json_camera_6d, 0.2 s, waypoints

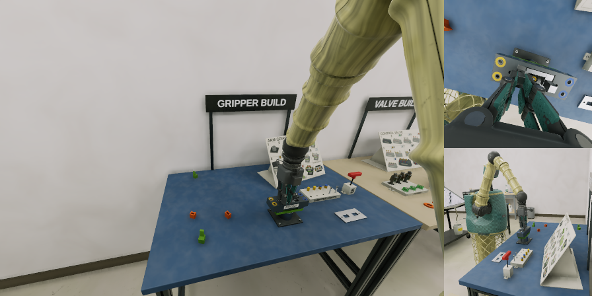R 263 206 620, 0 92 39, 98 -8 19, 13. Base. Camera 560, 0 -92 -39
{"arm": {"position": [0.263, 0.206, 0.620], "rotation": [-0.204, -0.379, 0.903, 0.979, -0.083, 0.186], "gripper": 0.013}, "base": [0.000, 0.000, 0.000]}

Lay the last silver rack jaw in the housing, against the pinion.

{"arm": {"position": [0.264, 0.207, 0.619], "rotation": [-0.204, -0.380, 0.902, 0.979, -0.083, 0.186], "gripper": 0.024}, "base": [0.000, 0.000, 0.000]}
